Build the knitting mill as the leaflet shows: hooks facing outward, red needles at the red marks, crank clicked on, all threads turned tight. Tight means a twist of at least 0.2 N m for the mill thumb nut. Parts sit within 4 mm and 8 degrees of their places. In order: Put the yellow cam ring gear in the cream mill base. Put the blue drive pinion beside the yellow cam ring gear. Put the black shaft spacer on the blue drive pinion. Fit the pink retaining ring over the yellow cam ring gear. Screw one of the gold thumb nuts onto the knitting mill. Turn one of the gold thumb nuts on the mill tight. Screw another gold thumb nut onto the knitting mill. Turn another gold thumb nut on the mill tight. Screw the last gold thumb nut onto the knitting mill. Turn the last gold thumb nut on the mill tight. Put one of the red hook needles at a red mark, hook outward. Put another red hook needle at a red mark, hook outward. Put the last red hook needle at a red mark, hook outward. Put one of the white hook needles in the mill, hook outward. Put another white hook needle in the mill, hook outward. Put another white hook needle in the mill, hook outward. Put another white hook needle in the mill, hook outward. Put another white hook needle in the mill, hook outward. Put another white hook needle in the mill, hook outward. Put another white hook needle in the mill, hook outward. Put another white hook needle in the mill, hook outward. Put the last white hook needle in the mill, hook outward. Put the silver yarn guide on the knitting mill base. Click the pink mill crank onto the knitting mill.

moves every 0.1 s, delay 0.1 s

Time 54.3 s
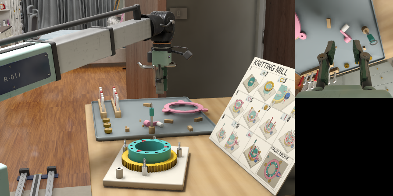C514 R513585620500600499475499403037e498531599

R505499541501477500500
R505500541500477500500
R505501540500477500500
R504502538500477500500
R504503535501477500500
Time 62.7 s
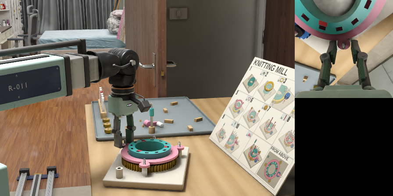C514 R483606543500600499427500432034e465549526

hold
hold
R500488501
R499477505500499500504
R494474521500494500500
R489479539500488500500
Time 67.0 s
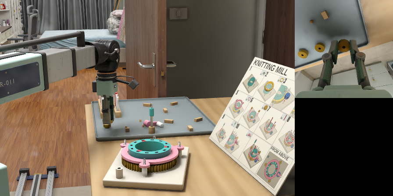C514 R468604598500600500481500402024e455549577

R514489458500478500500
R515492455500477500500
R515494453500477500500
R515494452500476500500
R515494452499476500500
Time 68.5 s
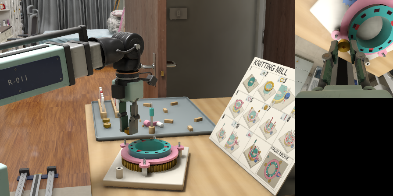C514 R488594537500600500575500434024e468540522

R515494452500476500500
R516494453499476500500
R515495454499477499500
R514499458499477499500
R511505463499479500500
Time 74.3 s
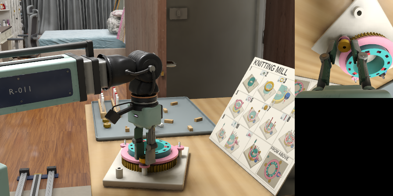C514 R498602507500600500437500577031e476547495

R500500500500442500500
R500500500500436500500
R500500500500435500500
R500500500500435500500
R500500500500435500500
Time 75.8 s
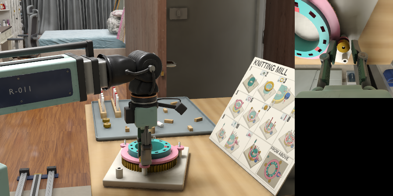C514 R498602507500600500529500404031e476547496

R500500500500435499500
R500500500500435499500
R500500500500434500500
R500500500500434500500
R500500500500435500500
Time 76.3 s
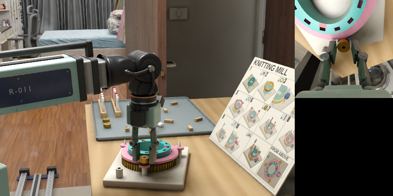C514 R498602507500600500596500471031e475547495

R500500500500435500500
R500500500500435499500
R500500500500434499500
R500500500500434500500
R500500500500435500500
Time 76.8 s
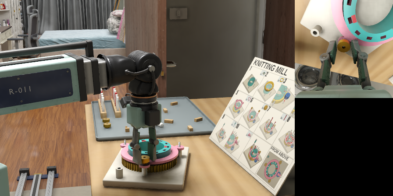C514 R498602507500600500577500563031e475547495

R500500500500439500500
R500500500500457500500
R500500500500477500500
hold
hold
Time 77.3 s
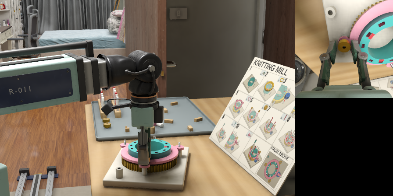C514 R498602507500600500512500599031e476547496

hold
R500500500500500500469
hold
hold
hold
hold
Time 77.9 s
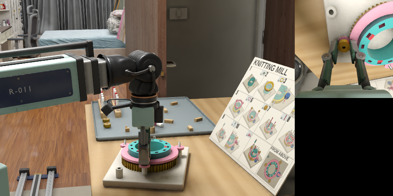C514 R498602507500600500510500599024e476547496

hold
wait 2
R500500500500522500500
R500500500500544500500
R500500500500560500500
R500500500500564500500
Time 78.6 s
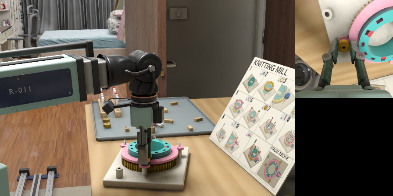C514 R498602507500600500531500595024e476547496

R500500500500565500500
R500500500500565500500
R500500500500565500500
R500500500500565500500
R500500500500566500500
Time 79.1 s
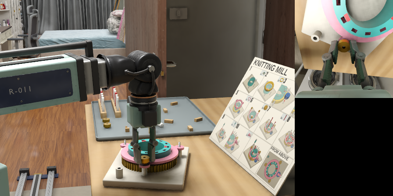C514 R498602507500600500596500528024e475547495

R500500500500566500500
R501500500500566501500
R501500500500565501500
R501500500500565500500
R501500500500565500500
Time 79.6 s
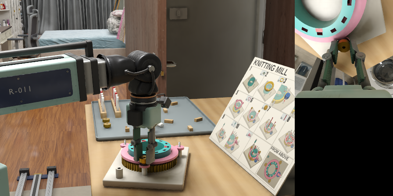C514 R498602507500600500576500435024e475547496

R501500500500566500500
R501500500500566500500
R501500500500565500500
R501500500500565500500
R501500500500565500500
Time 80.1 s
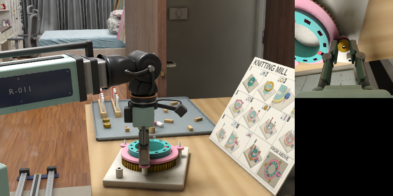C514 R498603507500600500489500401024e475547496

R501500500500566500500
R501500499500566500500
R501500499500566500500
R501500499500565500500
R501500499500565500500
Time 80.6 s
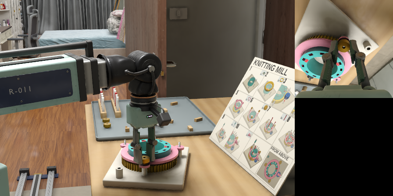C514 R498603507500600500411500454024e475547496

R501500499500565500500
R500500499500566500500
R500500499500566500500
R500500499500562500500
R500500499500544500500
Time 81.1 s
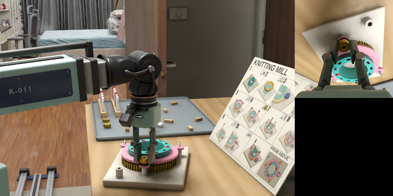C514 R498603507500600500412500548024e475547496

R500500499500523500510
R500500499500508500507
hold
hold
R500500501500496500500
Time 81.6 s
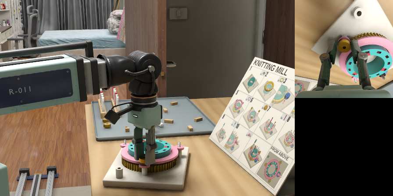C514 R498603507500600500438500578031e475547495

R500500500500478500500
R500500500500457500500
R500500500500442500500
R500500500500436500500
R500500500500435500500
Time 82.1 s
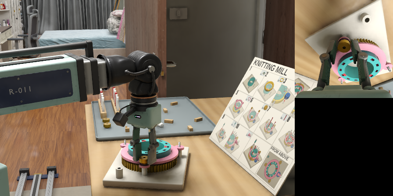C514 R498603507500600500412500547031e475547495

R500500500500435500500
R500500500500435500500
R500500500500435500500
R500500500500435500500
R500500500500435500500
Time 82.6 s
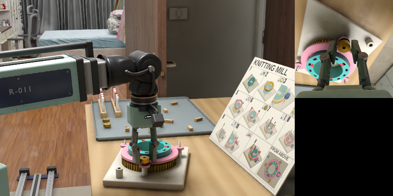C514 R498603507500600500412500453031e475547495

R500500500500434500500
R500500500500434500500
R500500500500435500500
R500500500500435500500
R500500500500435500500
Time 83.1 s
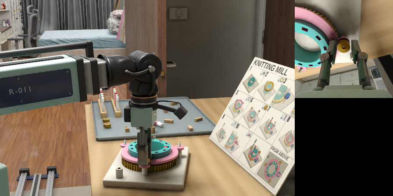C514 R498603507500600500490500401031e476547495

R500500500500434500500
R500500500500434500500
R500500500500435500500
R500500500500435499500
R500500500500435499500
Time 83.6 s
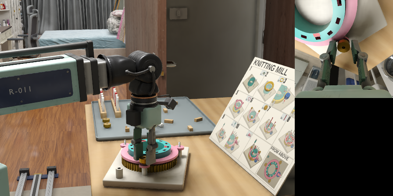C514 R498603507500600500577500436031e476547496

R500500500500435500500
R500500500500435500500
R500500500500434500500
R500500500500434500500
R500500500500435500500
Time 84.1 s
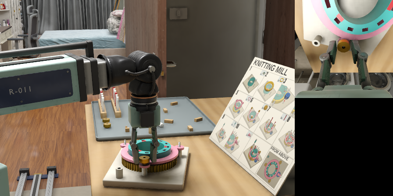C514 R498603507500600500596500529031e476547495

R500500500500435500500
R500500500500435500500
R500500500500438500500
R500500500501456500500
hold
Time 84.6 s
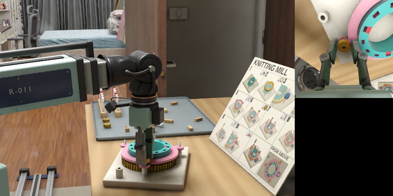C514 R498603507500600500530500595031e476547496

hold
hold
hold
R500500500500500500469
hold
hold
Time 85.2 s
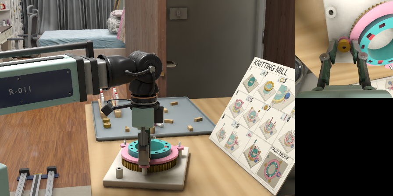C514 R498603507500600501511499599031e476547495

hold
hold
hold
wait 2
R500500500499522500500
R500500500499543500500
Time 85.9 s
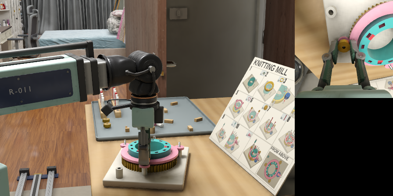C514 R498603507500600501511499599024e476547495

R500500500500559500500
R500500500500564500500
R500500500500565500500
R500500500500565501500
R500500500500565501500
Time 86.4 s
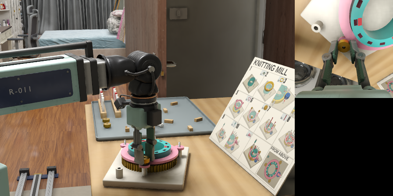C514 R498603507500600501578499562024e475547495

R500500500500566501500
R500500500500566501500
R500500500500565501500
R501500500500565501500
R501500500500565501500
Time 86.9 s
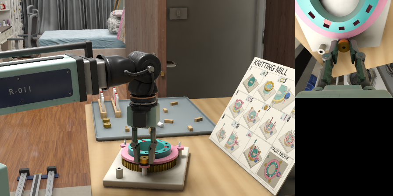C514 R498603507501600501595500470024e475547495

R501500500500566501500
R501500500500566501500
R501500500500566500500
R501500500500565500500
R501500500500565500500
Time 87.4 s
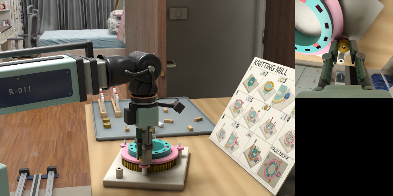C514 R498603507500600500528500404024e475547496

R501500500500565500500
R501500500500566500500
R501500500500566500500
R501500500500565500500
R501500499500565500500
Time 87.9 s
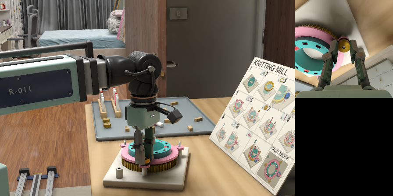C514 R498603507500600500435500424024e475547496

R501500499500565500500
R501500499500566500500
R501500499500566500500
R500500499500566500500
R500500499500565500500
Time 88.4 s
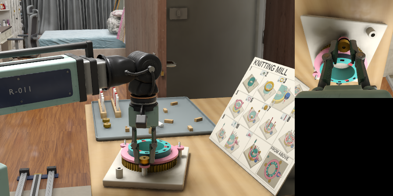C514 R498603507500600500401500511024e475547496

R500500499500562501500
R500500499500544500500
R500500499500523500510
R500500499500507500507
hold
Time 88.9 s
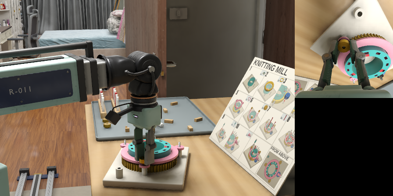C514 R498603507500600500436500577024e475547496

hold
R500500500501496500500
R500500501501478500500
R500500500500458500500
R500500500500443500500
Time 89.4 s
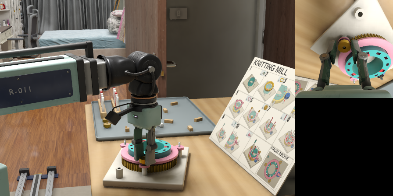C514 R498603507500600501431499573031e475547495

R500500500500437500500
R500500500500435500500
R500500500500434500500
R500500500500434500500
R500500500500435500500
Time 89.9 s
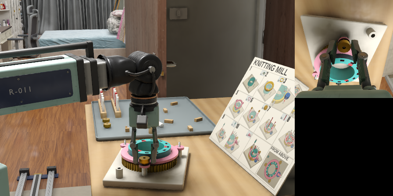C514 R498603507500600500400500490031e476547495

R500500500500435499500
R500500500500435499500
R500500500500435500500
R500500500500435500500
R500500500500434500500
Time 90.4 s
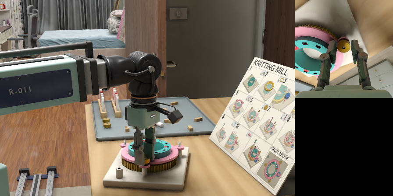C514 R498603507500600500453500412031e475547495

R500500500500434500500
R500500500500435500500
R500500500500435500500
R500500500500435500500
R500500500500435500500
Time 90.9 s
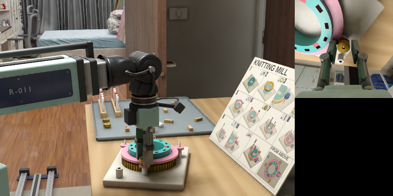C514 R498603507500600500547500412031e476547495

R500500500500435500500
R500500500500434499500
R500500500500434499500
R500500500500434500500
R500500500500435500500
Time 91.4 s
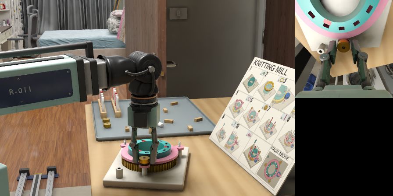C514 R498603507500600500600500490031e475547495

R500500500500435500500
R500500500500435500500
R500500500500435500500
R500500500500435500500
R500500500500438500500
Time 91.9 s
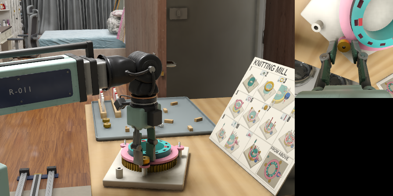C514 R498603507500600500564500577031e476547496

R500500500501456500500
hold
hold
hold
hold
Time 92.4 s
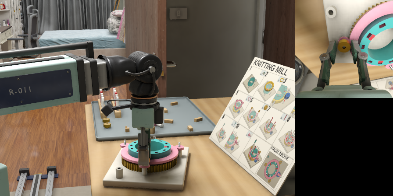C514 R498603507500600501511499599031e476547495

R500500500500500500469
hold
hold
hold
hold
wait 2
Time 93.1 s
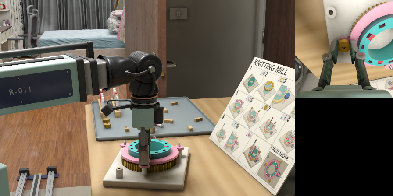C514 R498603507500600501511499599024e476547495

hold
R500500500499522500500
R500500500499543500500
R500500500499559500500
R500500500499564500500
R500500500500565500500
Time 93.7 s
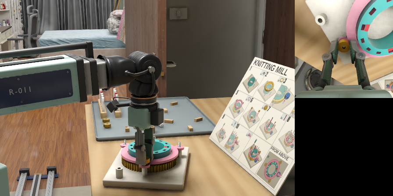C514 R498603507500600501557499582024e475547495

R500500500500565501500
R500500500500565501500
R500500500500566501500
R500500500500566501500
R500500500500566501500
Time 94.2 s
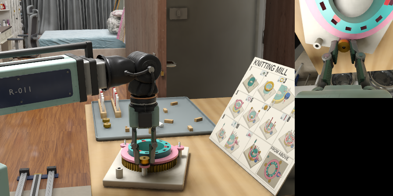C514 R498603507500600500600500499024e475547495

R501500500500565501500
R501500500500565501500
R501500500500565501500
R501500500500566500500
R501500500500566500500
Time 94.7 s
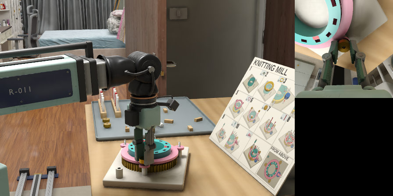C514 R498603507500600500555500416024e475547496

R501500500500565500500
R501500500500565500500
R501500500500565500500
R501500500500566500500
R501500500500566500500
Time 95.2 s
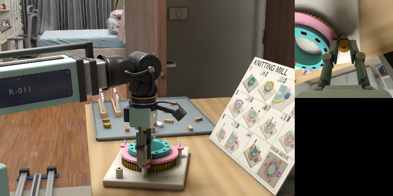C514 R498603507500600500461500408024e475547496

R501500500500566500500
R501500499500565500500
R501500499500565500500
R501500499500565500500
R501500499500566500500
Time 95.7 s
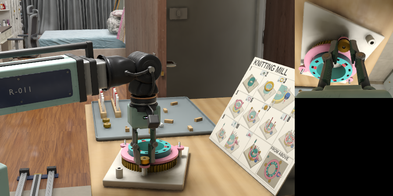C514 R498603507500600500402500481024e475547496

R500500499500566500500
R500500499500566500500
R500500499500562500500
R500500499500543500500
R500500499500523500510
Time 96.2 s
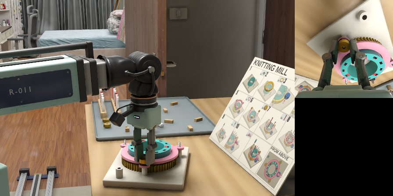C514 R498603507500600500428500570024e475547496

R500500499501508500507
hold
hold
R500500501500496500500
R500500500500478500500
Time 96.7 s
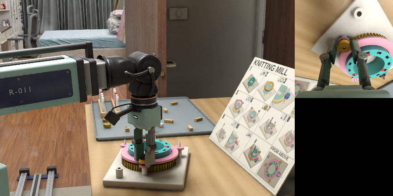C514 R498603507500600501437499578031e475547495

R500500500500457500500
R500500500500442500500
R500500500500436500500
R500500500500435500500
R500500500500435500500
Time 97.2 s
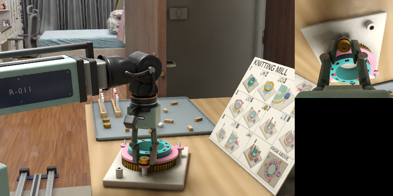C514 R498603507500600501402500519031e476547495

R500500500500435499500
R500500500500435499500
R500500500500435499500
R500500500500435500500
R500500500500434500500
